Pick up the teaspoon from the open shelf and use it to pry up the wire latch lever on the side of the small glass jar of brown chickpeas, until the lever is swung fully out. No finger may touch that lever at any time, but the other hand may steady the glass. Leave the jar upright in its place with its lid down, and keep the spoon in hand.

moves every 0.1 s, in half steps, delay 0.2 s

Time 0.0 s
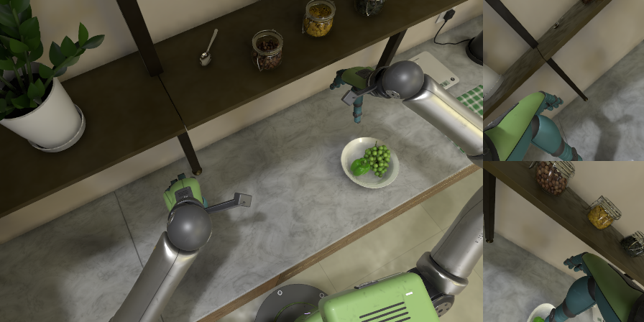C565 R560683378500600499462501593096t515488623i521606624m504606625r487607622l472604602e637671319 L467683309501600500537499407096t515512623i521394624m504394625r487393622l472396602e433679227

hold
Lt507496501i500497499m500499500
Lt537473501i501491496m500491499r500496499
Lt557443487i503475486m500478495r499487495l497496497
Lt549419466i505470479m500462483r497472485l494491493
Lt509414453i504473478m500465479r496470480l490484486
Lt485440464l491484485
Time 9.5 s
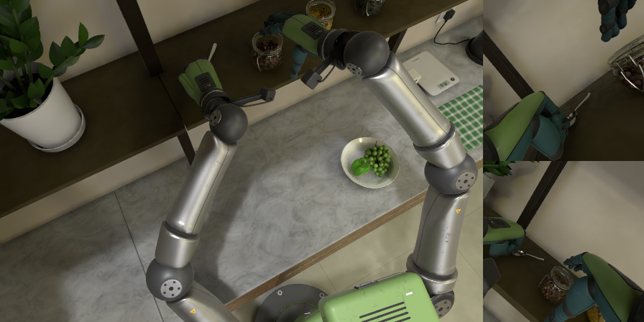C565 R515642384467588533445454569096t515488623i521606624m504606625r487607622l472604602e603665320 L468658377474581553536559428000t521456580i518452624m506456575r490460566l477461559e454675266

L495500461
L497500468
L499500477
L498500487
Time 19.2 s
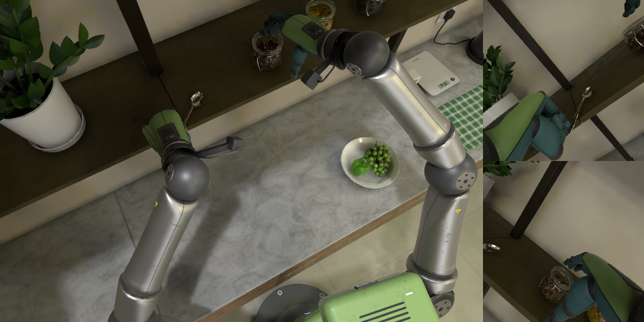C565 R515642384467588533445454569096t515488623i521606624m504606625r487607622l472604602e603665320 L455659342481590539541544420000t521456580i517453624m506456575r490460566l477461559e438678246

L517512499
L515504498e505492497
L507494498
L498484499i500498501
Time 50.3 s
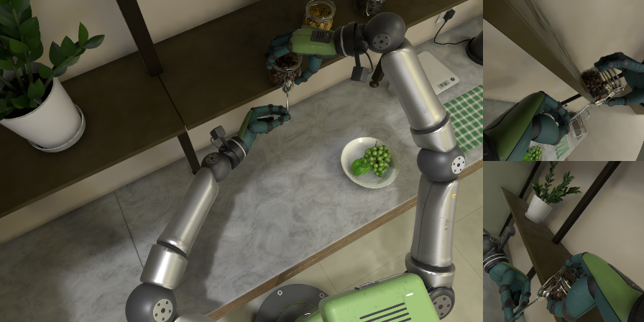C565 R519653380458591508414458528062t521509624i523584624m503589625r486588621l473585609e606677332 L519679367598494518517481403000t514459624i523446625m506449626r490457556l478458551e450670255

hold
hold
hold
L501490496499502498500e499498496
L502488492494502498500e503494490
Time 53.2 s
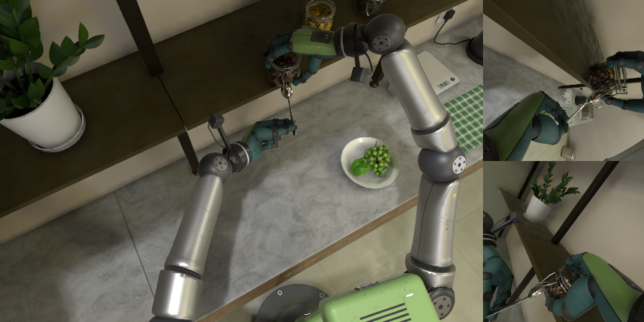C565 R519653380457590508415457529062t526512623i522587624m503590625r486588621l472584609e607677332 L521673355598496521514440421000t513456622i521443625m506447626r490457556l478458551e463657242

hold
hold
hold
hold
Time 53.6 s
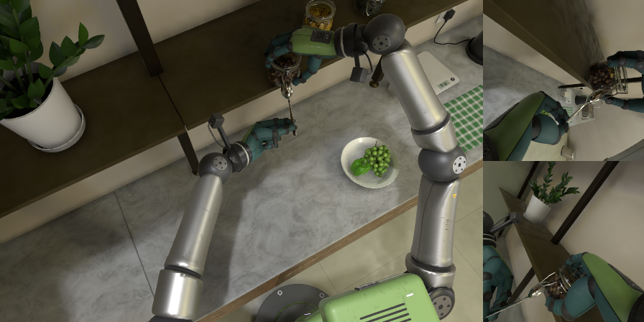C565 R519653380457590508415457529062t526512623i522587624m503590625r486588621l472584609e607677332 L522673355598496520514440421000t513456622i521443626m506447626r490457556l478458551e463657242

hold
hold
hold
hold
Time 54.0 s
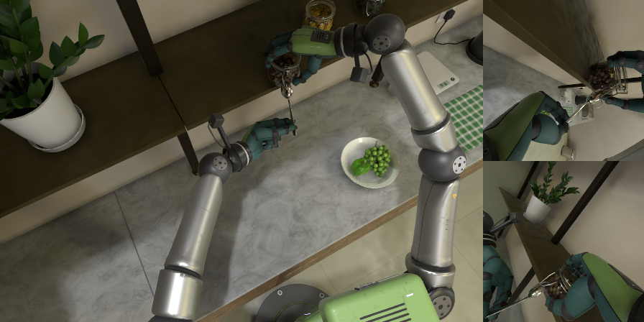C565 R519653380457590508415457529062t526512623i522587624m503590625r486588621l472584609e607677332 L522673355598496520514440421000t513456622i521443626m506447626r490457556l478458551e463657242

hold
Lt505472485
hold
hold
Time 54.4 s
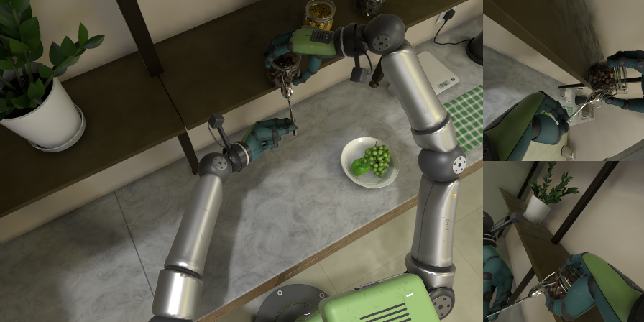C565 R519653380457590508415457529062t526512623i522587624m503590625r486588621l472584609e607677332 L522673355598496520513440421000t513456622i521443626m506447626r490457556l478458551e463657242

hold
hold
hold
hold
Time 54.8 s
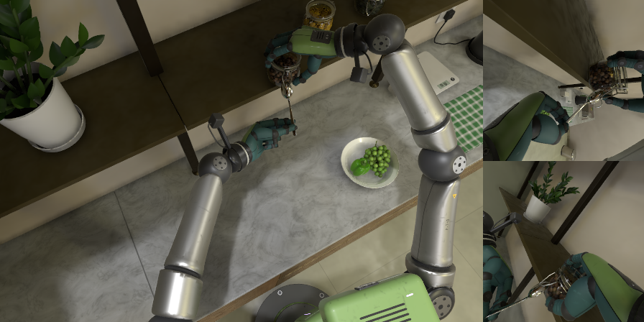C565 R519653380457590508415457529062t526512623i522587624m503590625r486588621l472584609e607677332 L522673355598496520513440421000t513456622i521443626m506447626r490457556l478458551e463657242

hold
hold
hold
hold
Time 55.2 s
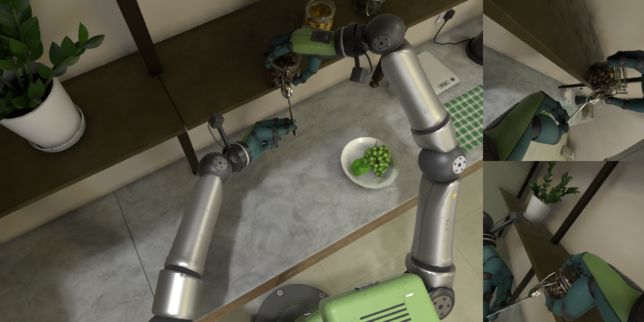C565 R519653380457590508415457529062t526512623i522587624m503590625r486588621l472584609e607677332 L522673355598496520513440421000t513456622i521443626m506447626r490457556l478458551e463657242

hold
hold
hold
hold
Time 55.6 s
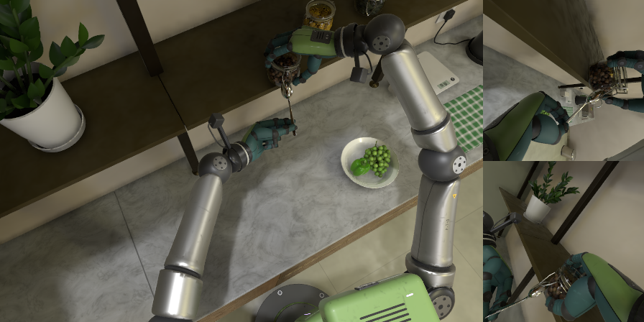C565 R519653380457590508415457529062t526512623i522587624m502590625r486588621l472584609e607677332 L522673355598496520513440421000t513456622i521443626m506447626r490457556l478458551e463657242

hold
hold
Lt505473486i498522490m498523486
hold
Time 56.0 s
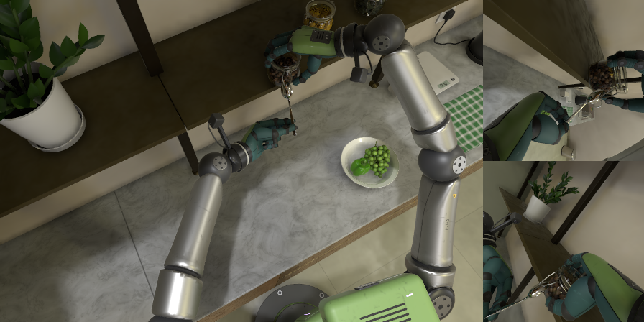C565 R519653380457590508415457529062t526512623i522587624m502590625r486588621l472584609e607677332 L522673355598496520513440421000t513456622i521443626m506447626r490457556l478458551e463657242

hold
hold
hold
hold
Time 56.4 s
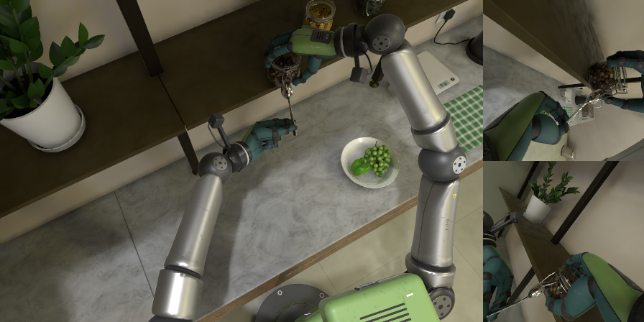C565 R519653380457590508415457529062t526512623i522587624m502590625r486588621l472584609e607677332 L522673355598496520514440421000t513456623i521444626m506447627r490457556l478458551e463657242

hold
hold
hold
hold
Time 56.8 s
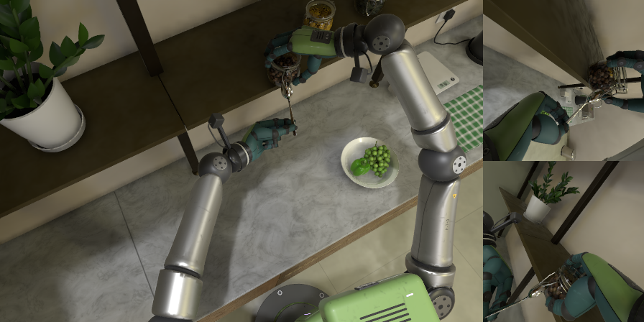C565 R519653380457590508415457529062t526512623i522587624m502590625r486588621l472584609e607677332 L522673355598496520514440421000t513456623i521444626m506447627r490457556l478458551e463657242

hold
hold
hold
hold
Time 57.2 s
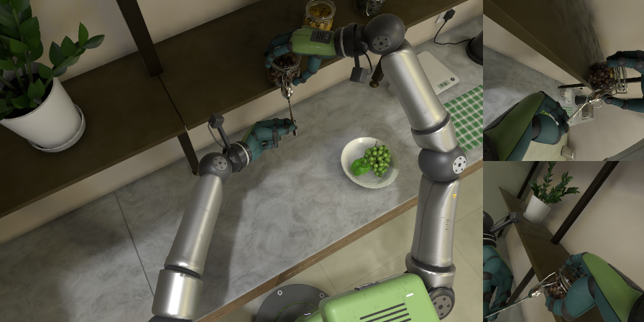C565 R519653380457590508415457529062t526512623i522587624m502590625r486588621l472584609e607677332 L522673355598496520514440421000t513456623i521444626m506447627r490457556l478458551e463657242

hold
hold
hold
hold
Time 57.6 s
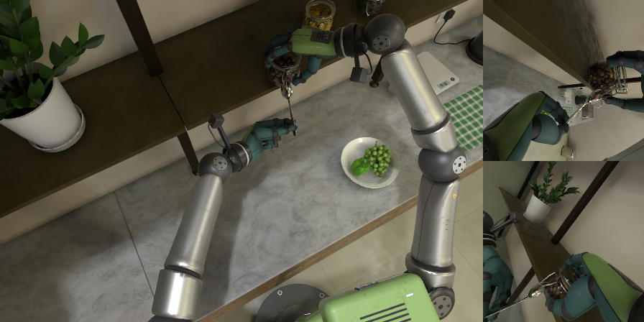C565 R519653380457590508415457529062t526512623i522587624m502590625r486588621l472584609e607677332 L522673355598496520513440421000t513456623i521444626m506447627r490457556l478458551e463657242

hold
hold
hold
hold
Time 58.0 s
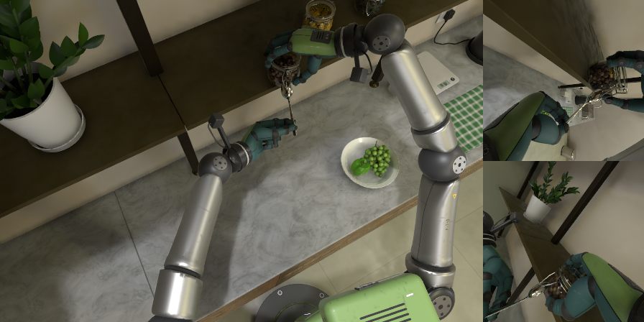C565 R519653380457590508415457529062t526512623i522587624m502590625r486588621l472584609e607677332 L522673355598496520513440421000t513456623i521444626m506447627r490457556l478458551e463657242

Lt504473486i498522489m498523485
hold
hold
Lt507468482i496519491m498520487
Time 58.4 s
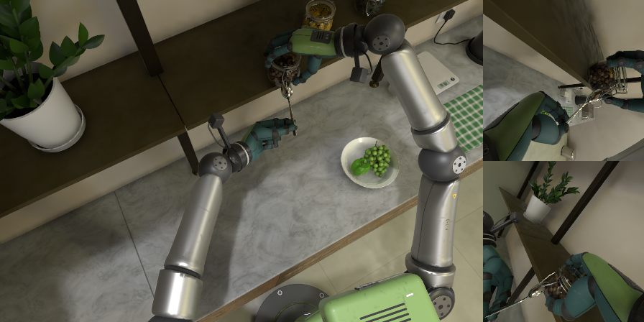C565 R519653380457590508415457529062t526512623i522587624m502590625r486588621l472584609e607677332 L522673355598496520513440421000t513457623i522444626m506447626r490457556l478458551e463657242

hold
hold
hold
L493490508507498498500
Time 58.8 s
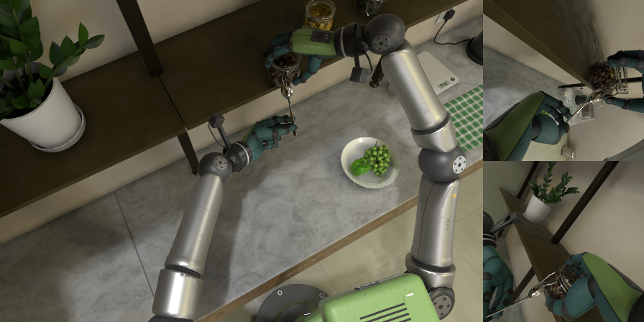C565 R519653380457590508415457529062t526512623i522587624m502590625r486588621l472584609e607677332 L522673355598496520513439422000t514457623i529443626m506448626r490457556l478458551e463657242

L493494510511498499500
L491500516518498501500
L492506521524498503500
L491508524527498502500
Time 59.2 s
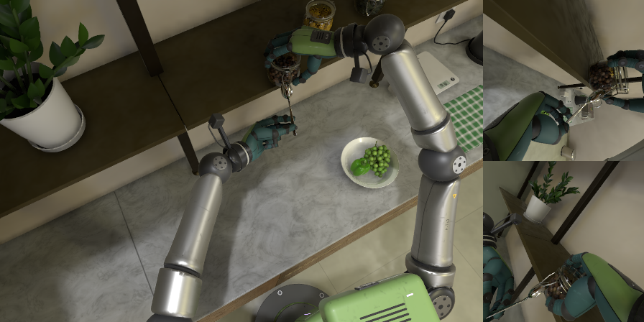C565 R518653380457590508415457529062t526512623i522587624m502590625r486588621l472584609e607677332 L522674356598496520514442419000t514457623i529443626m506448626r490457556l478458551e460659243

L492510527529500502500
L492512527530500503500
L492514527530498503500
L494514527530498505500
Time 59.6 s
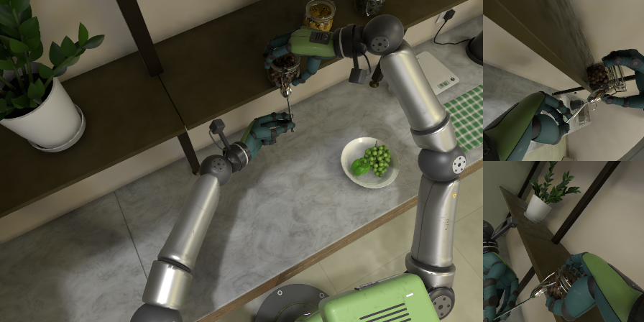C565 R518653380458590509414457528062t525512623i523587624m502591625r486588621l472585609e607677332 L521677360598494518514458410000t514457623i529443626m506448626r490457556l478458551e451667249

L493514529530500505500t505468482i491518492m498519488
L494514527528500504500
L494514525524500503500
L496510520516500501500e482538524
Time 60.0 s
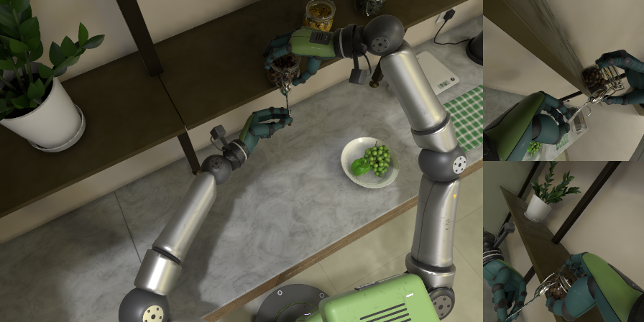C565 R518653380458590509414457528062t525512623i523587624m502590625r486588621l472585609e607677333 L519679365598494518516479404000t514457623i529443626m506448626r490457556l478458551e442679257

L498508514510500501500e490522514
L500506508
hold
hold
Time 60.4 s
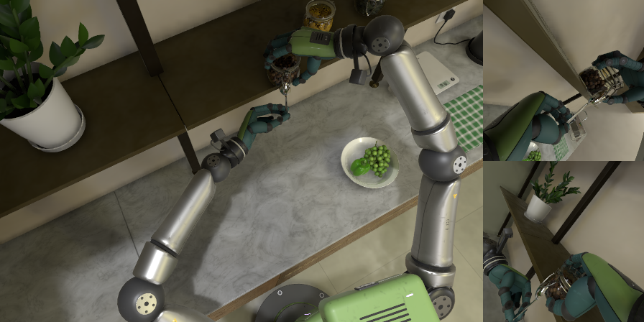C565 R518653380457590509414457528062t525512623i523587624m502590625r486588621l472585609e608677333 L519681368598494517516490402000t514457623i528444626m506448626r490457556l478458551e440685260

hold
hold
hold
hold
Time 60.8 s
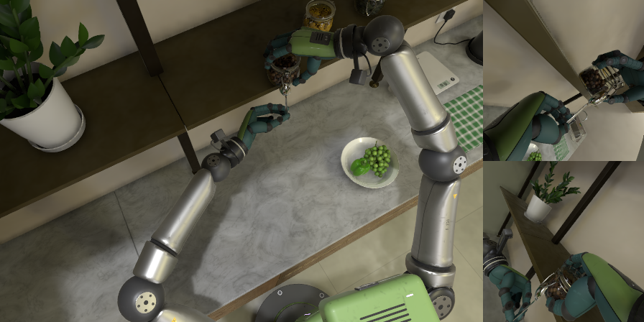C565 R518653380457590509414457528062t525512623i523587624m502590625r486588621l472585609e608677333 L519681368598494517516490402000t514457623i528444626m506447626r490457556l478458551e440685260

hold
hold
hold
hold
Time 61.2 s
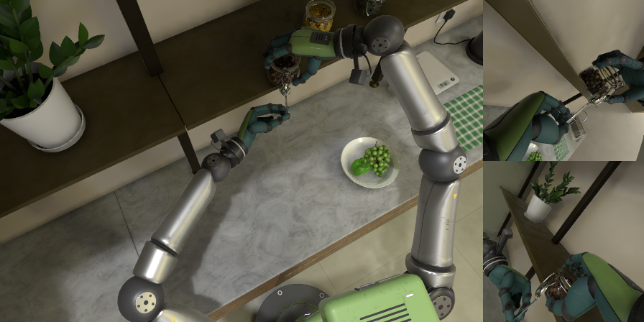C565 R518653380457590509414457528062t525512623i523587624m502590625r486588621l472585609e608677333 L519681368598494517516490402000t514457623i528444626m506447626r490457556l478458551e440685260

hold
Lt504469482i492517493
hold
hold
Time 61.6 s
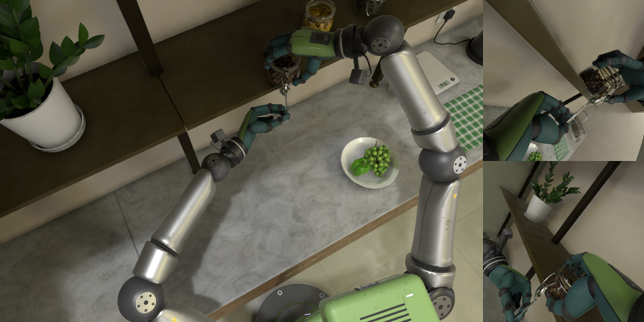C565 R518653380457590509414457528062t525512623i523587624m502590625r486588621l472585609e608677333 L519681368598494517516490402000t514457623i528444626m506447626r490457556l478458551e440685260

Lt505470483i497518492m498521487
hold
hold
Li496516493
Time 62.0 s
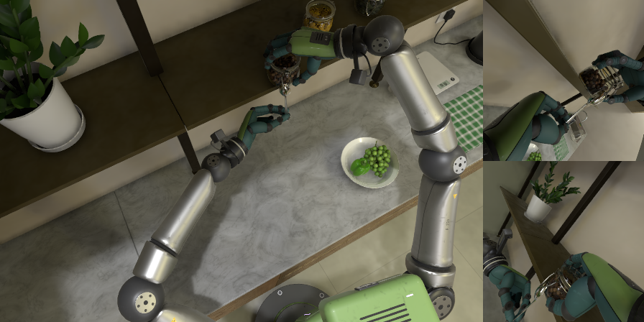C565 R518653380457590509414457528062t525512623i523587624m502590625r486588621l472585609e608677333 L519681368598494517516490402000t513456622i523444626m506447627r490457556l478458551e440685260

hold
hold
hold
hold
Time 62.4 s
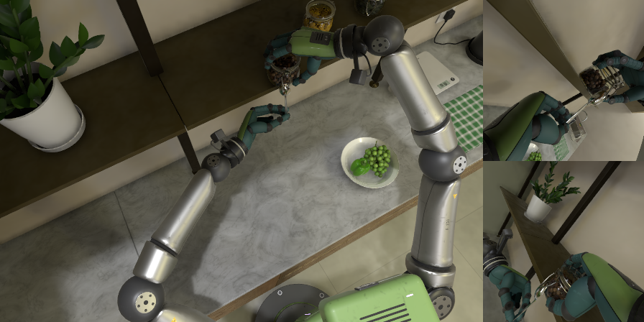C565 R518653380457590509414457528062t525512623i523587624m502590625r486588621l472585609e608677333 L519681368598494517516490402000t513457623i526444626m506447626r490457556l478458551e440685260

hold
hold
hold
hold
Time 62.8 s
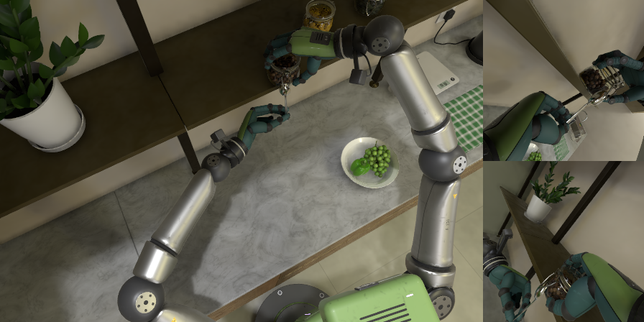C565 R518653380457590509414457528062t525512623i523587624m502590625r486588621l472585609e608677333 L519681368598494517516490402000t513457623i526444626m506447626r490457556l478458551e440685260

Lt503470483i495515493
hold
hold
hold
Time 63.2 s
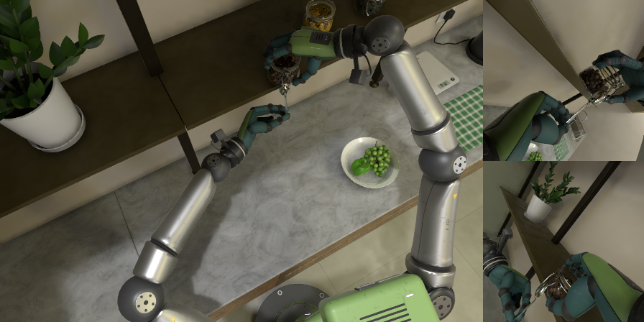C565 R518653380457590509414457528062t525512623i523587624m502590625r486588621l472585609e608677333 L519681368598494517516490402000t513456622i525444626m506447627r490457556l478458551e440685260

hold
hold
hold
hold
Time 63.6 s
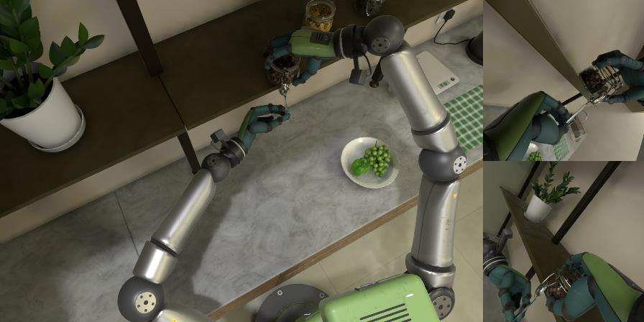C565 R518653380457590509414457528062t525512623i523587624m502590625r486588621l472585609e608677333 L519681368598494517516490402000t512456622i524444626m506447627r490457556l478458551e440685260

hold
hold
hold
Lt503471484i497515494m498522486
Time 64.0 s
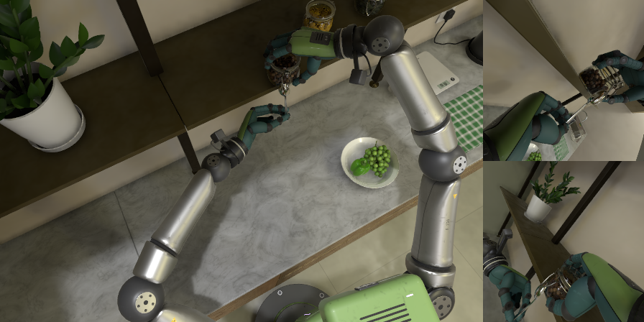C565 R518653380457590509414457528062t525512623i523587624m502590625r486588621l472585609e608677333 L519681368598494517516490402000t512456622i524444626m506447627r490457556l478458551e440685260

hold
hold
Lt502470484i496514495
hold
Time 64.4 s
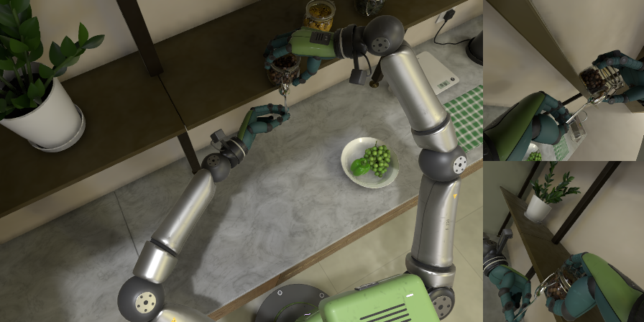C565 R518653380457590509414457528062t525512623i523587624m502590625r486588621l472585609e608677333 L519681368598494517516490402000t513456622i526444626m506447627r490457556l478458551e440685260

hold
hold
L499500504502496501500
L499500504501494502500
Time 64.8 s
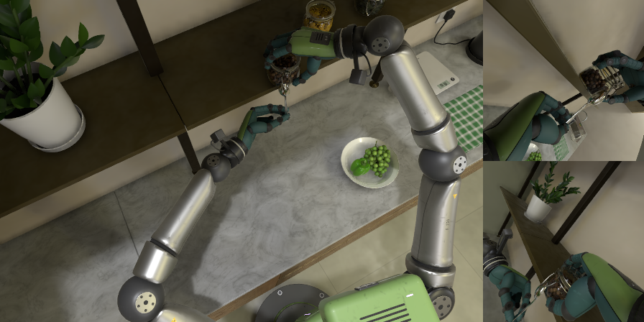C565 R518653380457590509414457528062t525512623i523587624m502590625r486588621l472585609e608677333 L519681368598494517516490402000t512457623i525444626m506447626r490457556l478458551e440685260

L497500503498490506500
L498498501498484508500
L498498499499480510500
L495498503499478510500
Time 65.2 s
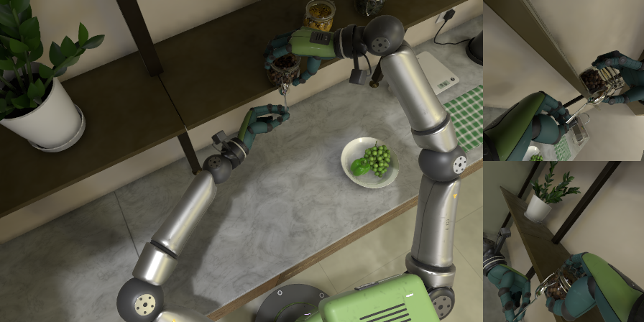C565 R518653380457590509414457528062t525512623i523587624m502590625r486588621l472585609e608677333 L518681368597497523523490403000t512457623i525444626m506447626r490457556l478458551e440682258

L498494506502480509500
L500492508504484507500
L499492510507492504500
L499496510506498502500
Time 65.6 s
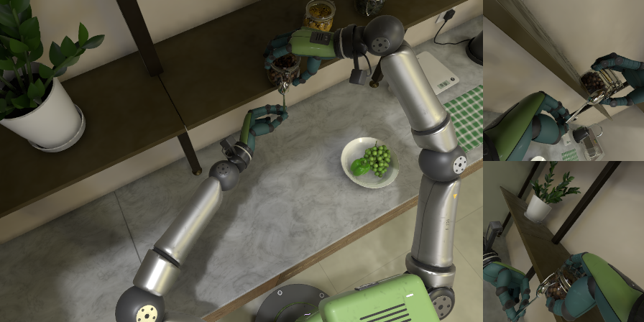C565 R518653380457590509414457528062t525512623i523587624m502590625r486588621l472585609e608677333 L518680369593503538538493408000t512457623i525444626m506447626r490457556l478458551e443677254

L497498510504500501500
hold
hold
hold
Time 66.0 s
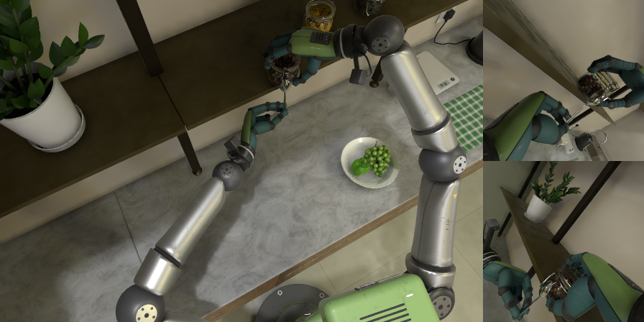C565 R518653380457590509414457528062t524512623i523587624m502590625r486588621l472585609e608677333 L518678370592503540540497408000t512457623i525443626m506447626r490457556l478458551e442679255

hold
hold
Lt501471484i496514494
hold
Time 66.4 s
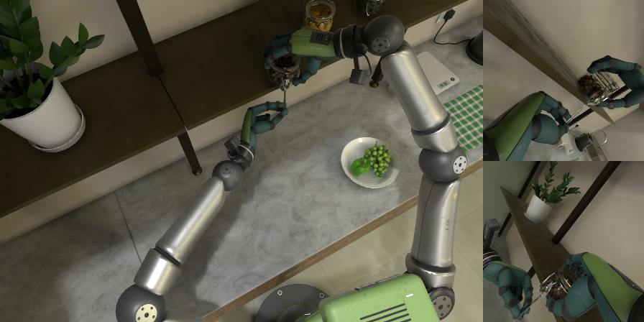C565 R518653380457590509414457528062t524512623i523587624m502590625r486588621l472585609e608677333 L517678370592503540540497408000t512457623i525443626m506447626r490457556l478458551e442679255

hold
hold
hold
Lt496506502i496508497m498507495
